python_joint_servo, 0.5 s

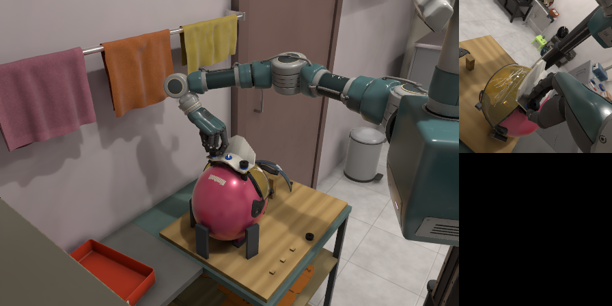R joints 92 40 -103 51 114 -116 -155, 547 -325 1083, 0 1 -100, -98 22 0, 20, tips 15 29 124, 24 63 125, 6 66 125, -10 42 60, -22 41 54. Torso joints 816. Base. Camera 308 642 1639, 17 -85 -50, -98 -19 0
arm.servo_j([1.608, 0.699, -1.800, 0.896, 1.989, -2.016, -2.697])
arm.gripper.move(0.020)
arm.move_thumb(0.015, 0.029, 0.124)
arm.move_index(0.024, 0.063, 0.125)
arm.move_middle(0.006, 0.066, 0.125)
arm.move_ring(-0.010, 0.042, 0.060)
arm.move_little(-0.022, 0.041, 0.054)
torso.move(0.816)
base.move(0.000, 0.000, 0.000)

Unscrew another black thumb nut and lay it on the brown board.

arm.servo_j([1.605, 0.741, -1.781, 0.893, 2.087, -1.956, -2.481])
arm.gripper.move(0.028)
arm.move_thumb(0.015, 0.024, 0.124)
arm.move_index(0.024, 0.068, 0.125)
arm.move_middle(0.007, 0.070, 0.125)
arm.move_ring(-0.010, 0.042, 0.058)
arm.move_little(-0.022, 0.041, 0.053)
torso.move(0.819)
